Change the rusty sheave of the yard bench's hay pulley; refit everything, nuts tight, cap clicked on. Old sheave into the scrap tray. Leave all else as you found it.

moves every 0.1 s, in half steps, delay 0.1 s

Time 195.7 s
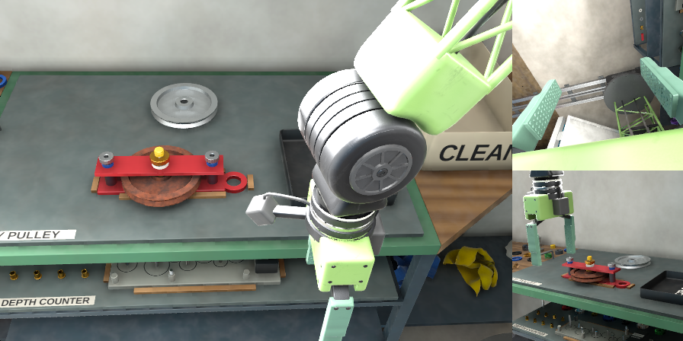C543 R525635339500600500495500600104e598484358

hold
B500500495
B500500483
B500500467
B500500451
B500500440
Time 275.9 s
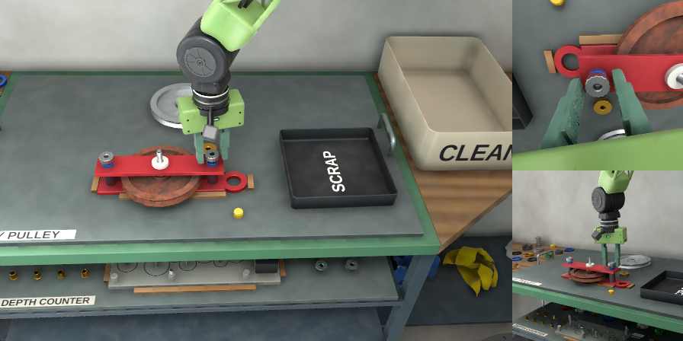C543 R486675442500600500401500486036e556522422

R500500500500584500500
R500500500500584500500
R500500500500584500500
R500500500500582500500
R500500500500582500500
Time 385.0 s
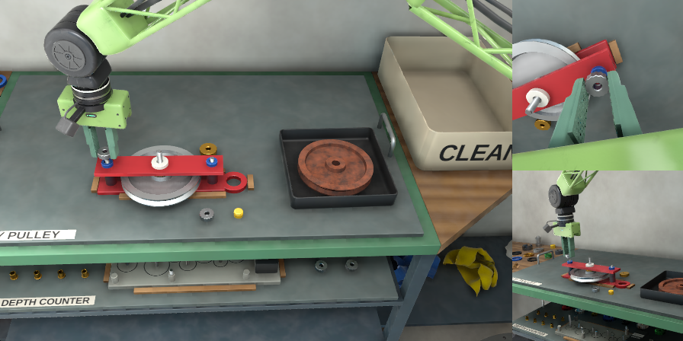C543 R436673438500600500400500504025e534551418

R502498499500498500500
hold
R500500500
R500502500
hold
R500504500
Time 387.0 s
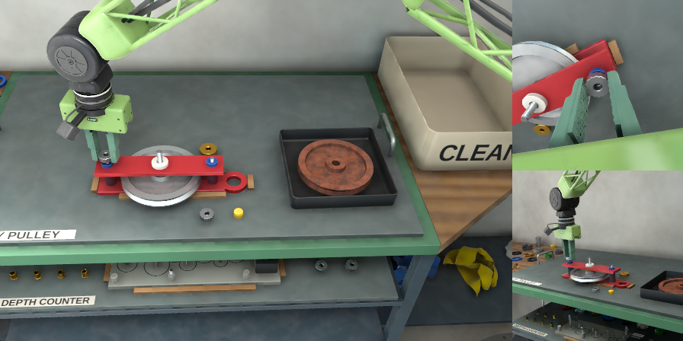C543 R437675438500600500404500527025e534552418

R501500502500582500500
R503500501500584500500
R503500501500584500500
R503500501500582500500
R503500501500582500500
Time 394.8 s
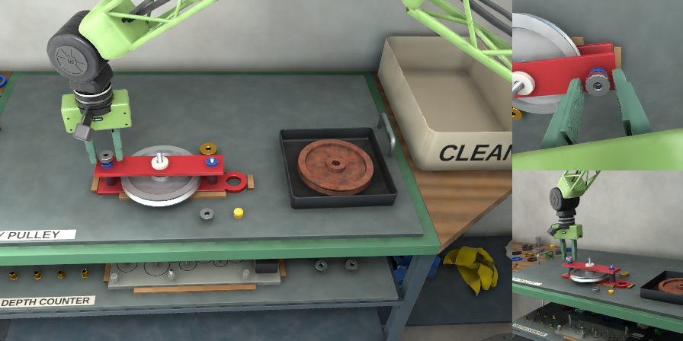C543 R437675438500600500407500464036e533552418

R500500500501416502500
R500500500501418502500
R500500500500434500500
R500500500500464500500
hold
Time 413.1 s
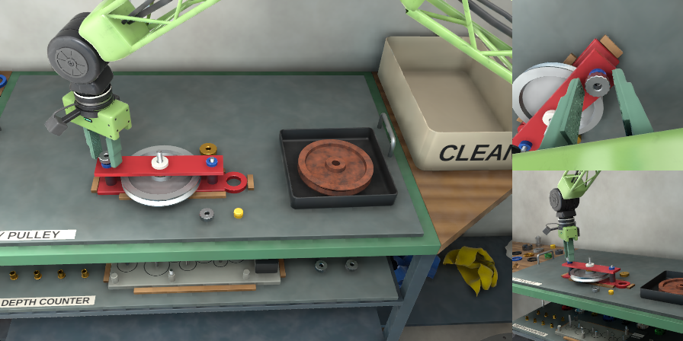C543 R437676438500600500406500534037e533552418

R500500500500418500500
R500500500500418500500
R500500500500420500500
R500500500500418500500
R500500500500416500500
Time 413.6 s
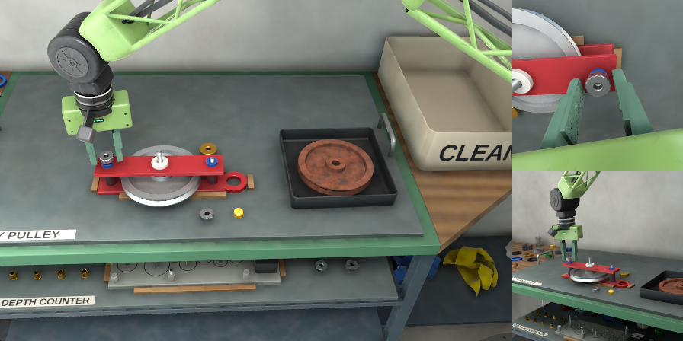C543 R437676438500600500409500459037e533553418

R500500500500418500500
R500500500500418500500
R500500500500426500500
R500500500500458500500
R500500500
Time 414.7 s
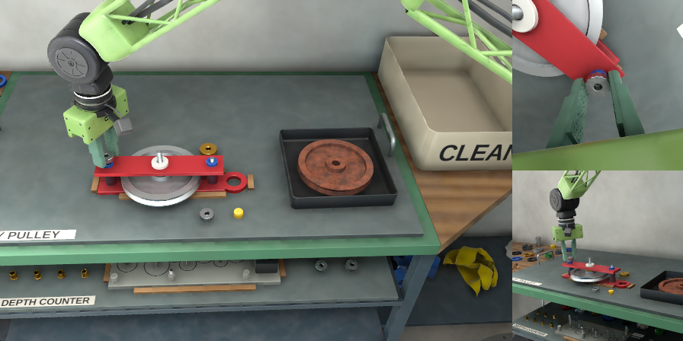C543 R437676438500600500452500412027e533553418

hold
R500498500500510500500
R500498500500542500500
R500498500500570500500
R500498500500582500500
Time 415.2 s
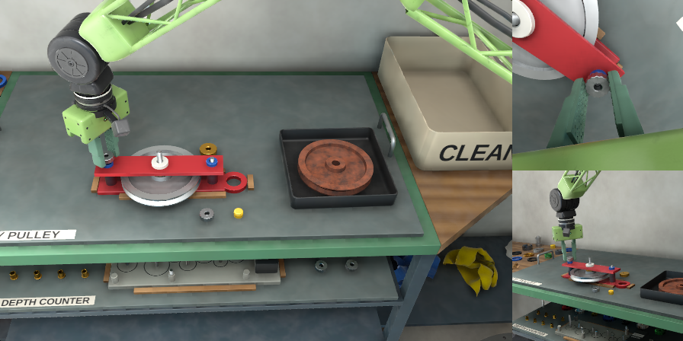C543 R437676438500600500435500424027e533553418

R500498500500584500500
R500498500500584500500
R500498500500582500500
R500498500500580500500
R500498500500580500500
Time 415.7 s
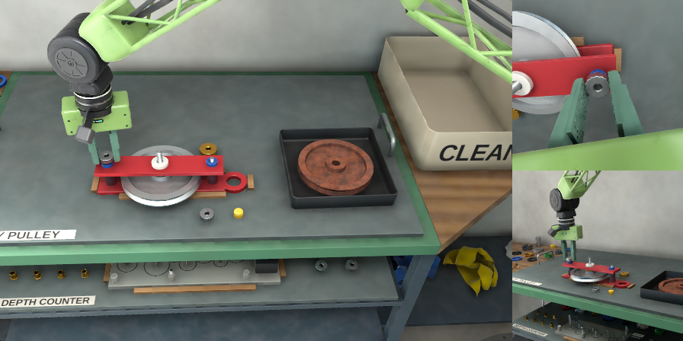C543 R437676438500600500400500491027e533553418

R500498500500582500500
R500498500500584500500
R500498500500584500500
R500498500500584500500
R500498500500584500500
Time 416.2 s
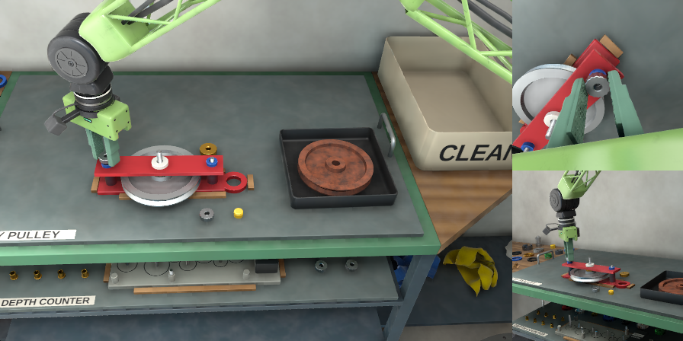C543 R437676438500600500423500563027e533553418

R501498502500582500500
R500498500500582500500
R500498500500584500500
R502498499500584500500
R502498499500584500500
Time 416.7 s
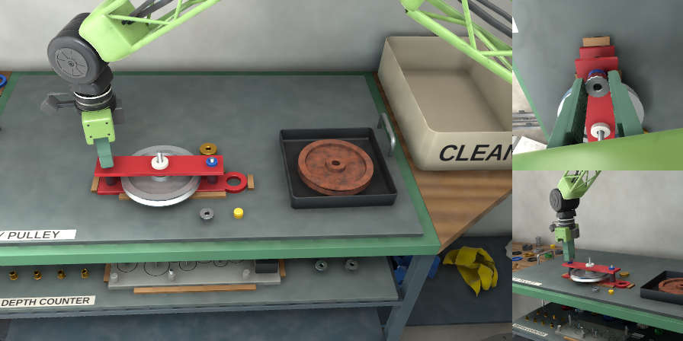C543 R436676438500600500490500599027e533553418

R502498499500584500500
R501498502500582500500
R501498502500582500500
R502498499500584500500
R502498499500584500500
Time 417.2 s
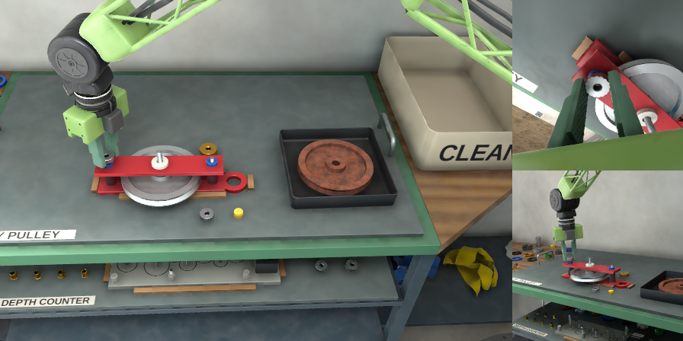C543 R436676438500600500563500578027e533553418

R502498499500582500500
R502498499500582500500
R502498499500582500500
R500498500500582500500
R500498500500582500500
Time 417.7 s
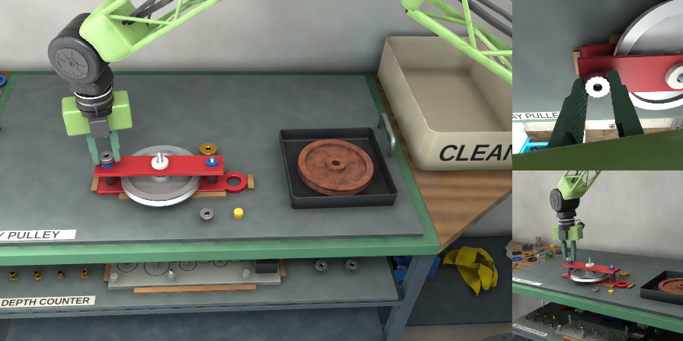C543 R437676438500600500599500512027e533553418

R500498500500582500500
R500498500500584500500
R500498500500584500500
R500498500500584500500
R500498500500584500500
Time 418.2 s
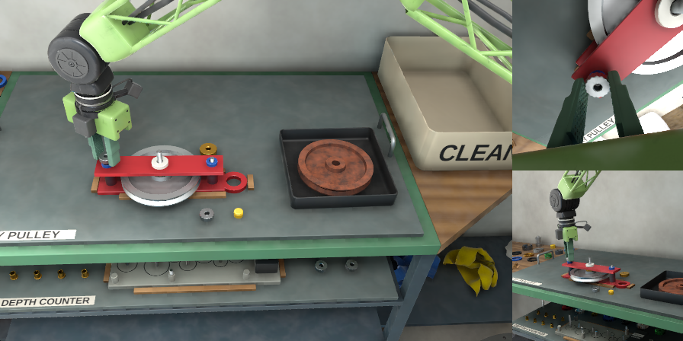C543 R437676438500600500579500439027e533553418

R500498500500582500500
R500498500500582500500
R500498500500584500500
R500498500500562500500
R500498500500528500500
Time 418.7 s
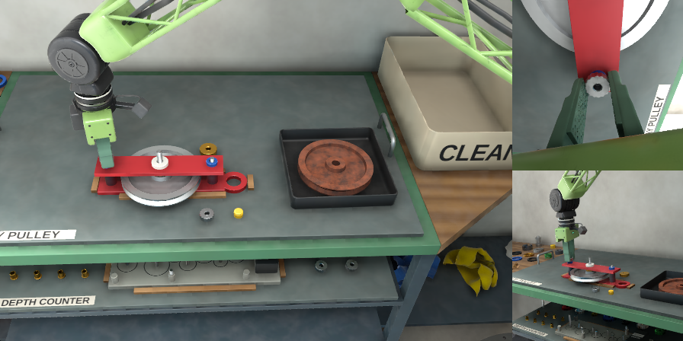C543 R437676438500600500515500401027e533553418

hold
hold
hold
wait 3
R500496500500500500510
R500496500500500500509
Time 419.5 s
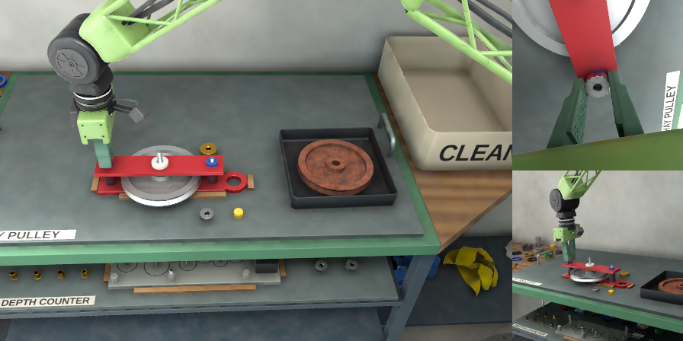C543 R437676438500600500508500400029e533553418

hold
hold
R501502502500492500500
R501500502500462500500
R500500500500432500500
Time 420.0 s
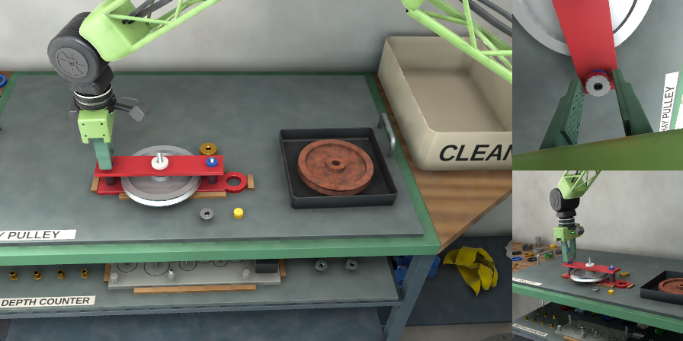C543 R437676439500600500520500402036e533552418

R499500498500420500500
R500500500500418500500
R500500500500418500500
R500500500500418500500
R500500500500418500500
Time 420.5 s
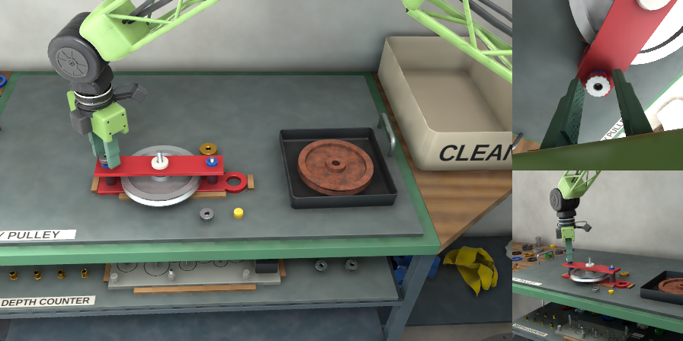C543 R437676438500600500582500443036e533552418

R500500500500418500500
R500500500500418500500
R500500500500418500500
R500500500500418500500
R500500500500418500500
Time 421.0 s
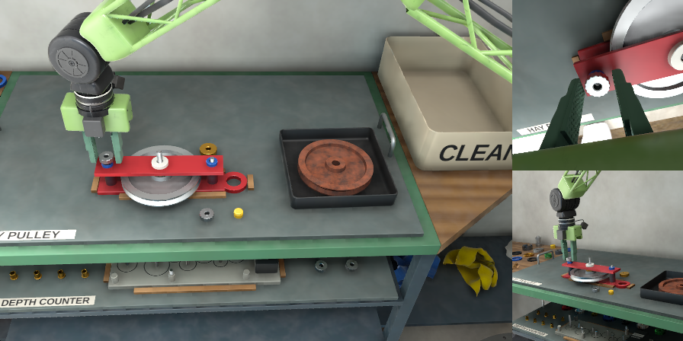C543 R437676439500600500599500517036e534552418

R500500500500418500500
R500500500500418500500
R500500500500418500500
R500500500500418500500
R500500500500418500500
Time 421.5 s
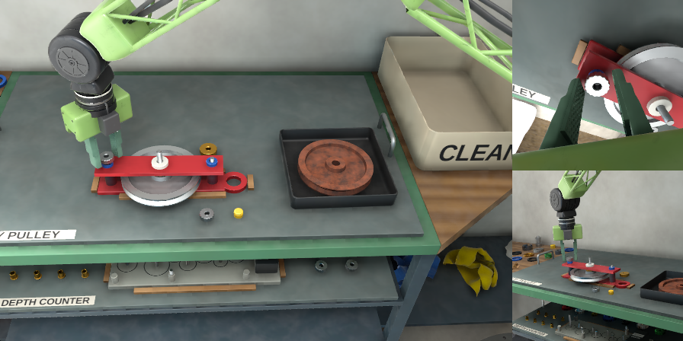C543 R437676438500600500559500581036e533552418

R500500500500416500500
R500500500500416500500
R500500500500418500500
R500500500500418500500
R500500500500418500500
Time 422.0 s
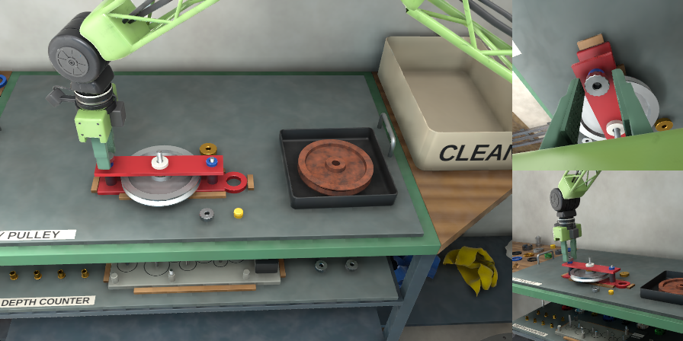C543 R437676438500600500485500599036e533552418

R500500500500418500500
R500500500500418500500
R500500500500418500500
R500500500500418500500
R500500500501418502500
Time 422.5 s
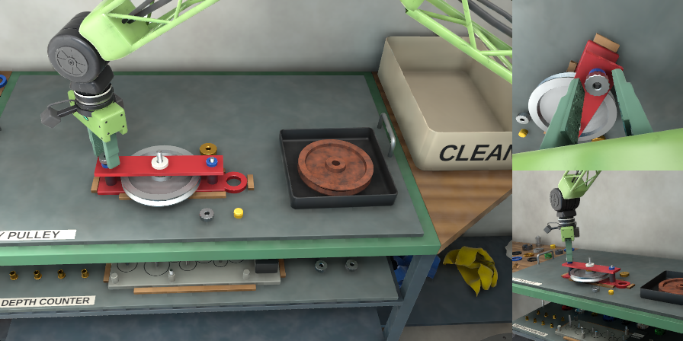C543 R437676439500600499420501561036e533553418

R502500499501418502500
R502500499500418500500
R500500500500418500500
R498500501500418500500
R500498500500418500500
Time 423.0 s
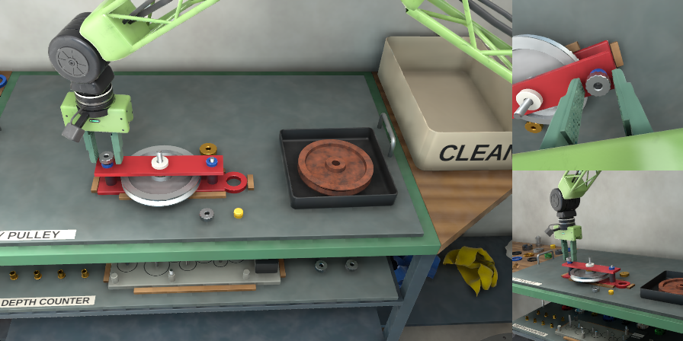C543 R437675438500600500401500488036e533552418

R500500500500418500500
R500502500500418500500
R500500500500418500500
R500500500500418500500
R500500500501442502500
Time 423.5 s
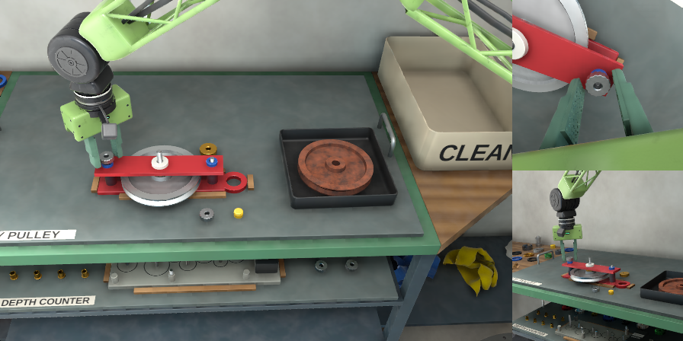C543 R437676438500600500437500422036e533553418

R500500500501476502500
R500500500500494500500
R500500500500500500464
hold
hold
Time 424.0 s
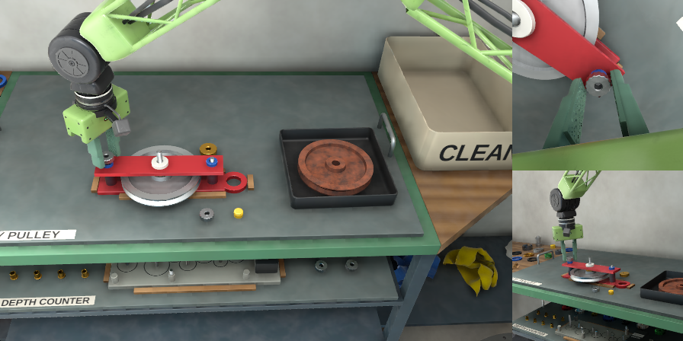C543 R437676438500600500446500416027e533552418

hold
hold
R500498500500524500500
R500498500500558500500
R500498500500578500500
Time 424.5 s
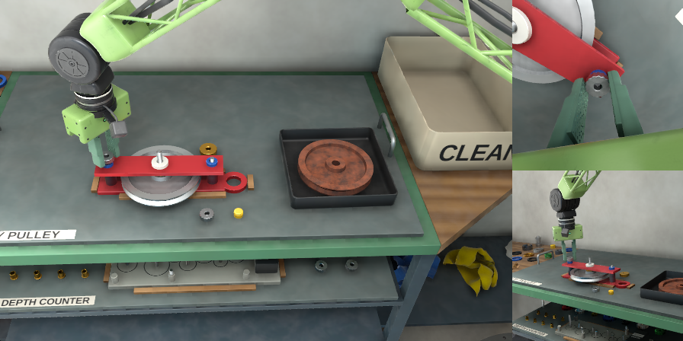C543 R437676438500600500430500428026e533552418

R501498502500582500500
R501498502500582500500
R501498502500582500500
R500498500500582500500
R500498500500582500500
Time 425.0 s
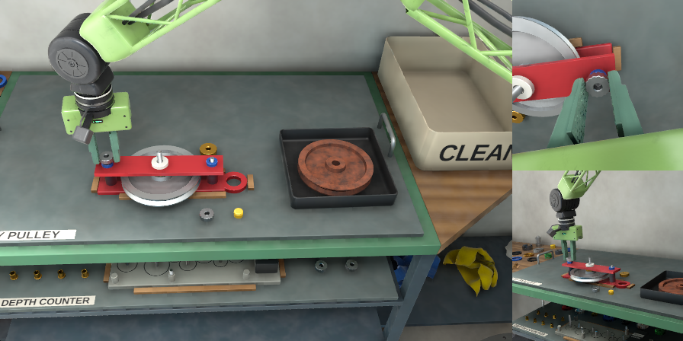C543 R437676438500600500400500497026e533552418

R501498502500584500500
R501498502500584500500
R501498502500582500500
R501498502500582500500
R501498502500582500500
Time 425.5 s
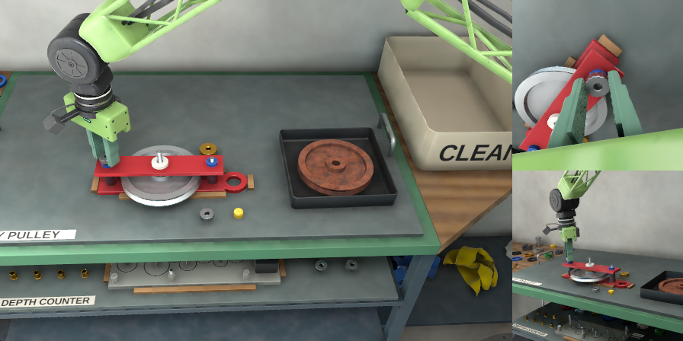C543 R436676438500600500427500568026e533553418

R503498501498582501500
R503498501498582501500
R503498501500582500500
R503498501499582498500
R503498501499584498500
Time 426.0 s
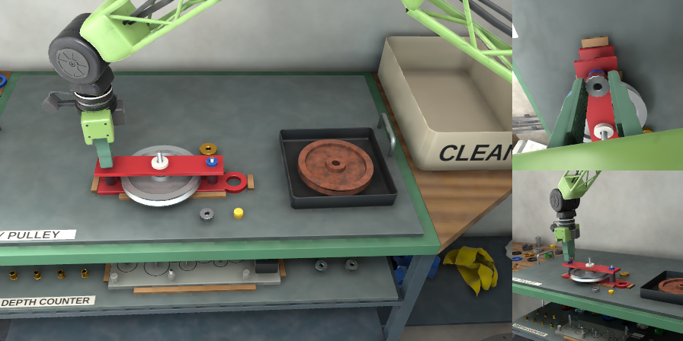C543 R436676438499600500495500600026e533552418

R503498501499584498500
R503498501499582498500
R503498501500582500500
R503498501500582500500
R502498499500582500500
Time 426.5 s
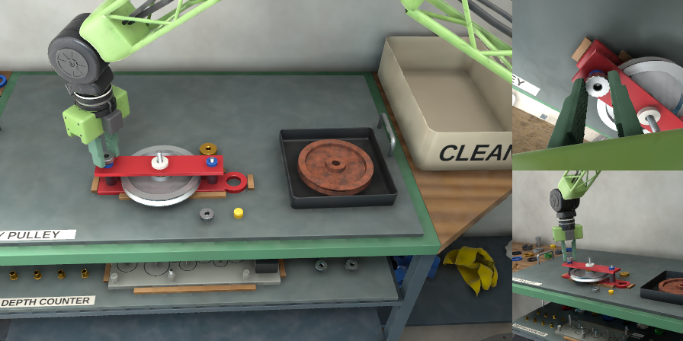C543 R436676438500600500566500575026e533553418

R502498499500582500500
R502498499500584500500
R503498501500584500500
R503498501500584500500
R500498500498584501500
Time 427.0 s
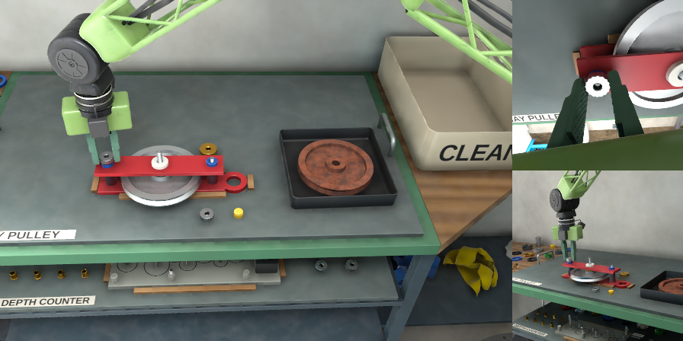C543 R437676438500600500600500508027e533552418

R500500500500580500500
R501500502500558500500
R502500499500538500500
R500500500500530500500
R502500499500528500500
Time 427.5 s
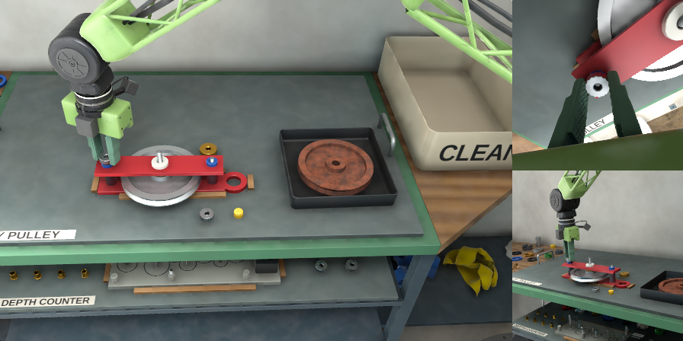C543 R437676439500600500592500460025e533553418

R500500500500496500500
hold
hold
hold
hold
R500500500500514500500
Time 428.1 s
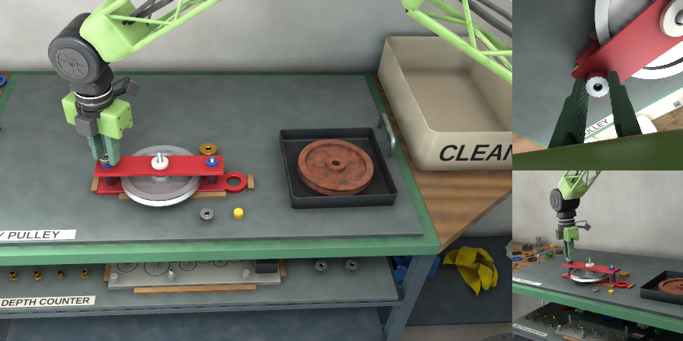C543 R437676439500600500592500461025e533553418

R500500500500528500500
R500500500500532500500
R500500500500528500512
R500500500500518500500
hold
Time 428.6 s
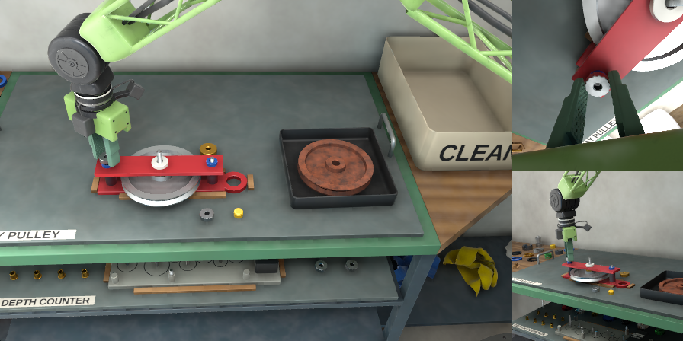C543 R437676439500600500582500443038e533553418

hold
hold
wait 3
R500502500
hold
hold
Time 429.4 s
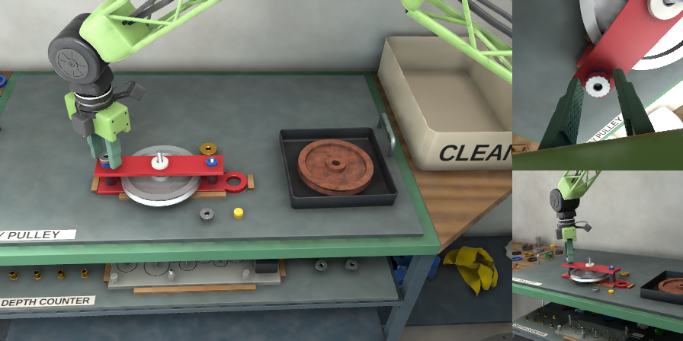C543 R437676438500600500582500442038e533553418

hold
R500486500500480500500
R502470499500458500500
R509456495500446500500
R520452491500442500500
R547460482500440500500
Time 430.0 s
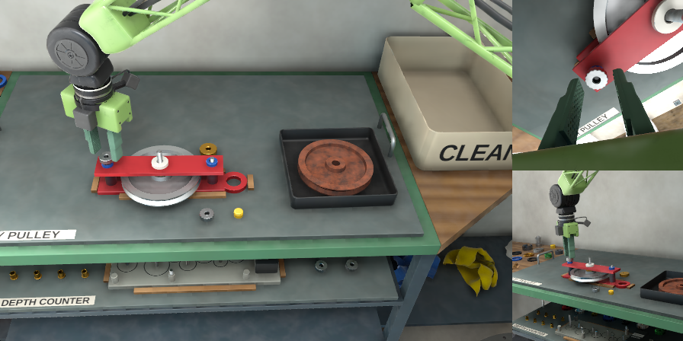C543 R438669438500600500595500470038e537547417

R571472471500436500500
R589488464500432500500
R596502460499432498500
R599518461499430498500
R596530460502430499500
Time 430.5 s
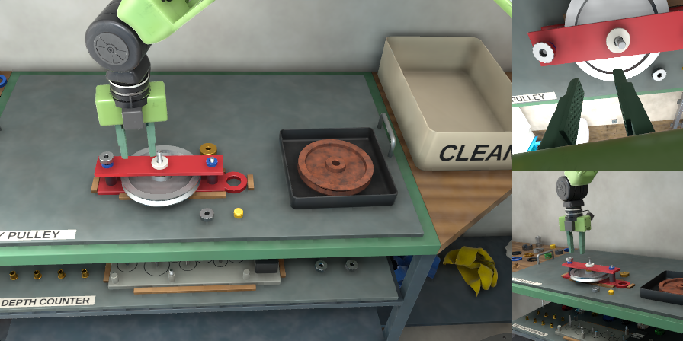C543 R459666429499600500595501531038e548528412

R593542462502430499500
R587552463499432498500
R573564470499434498500
R560572477499436498500
R535572486499438498500
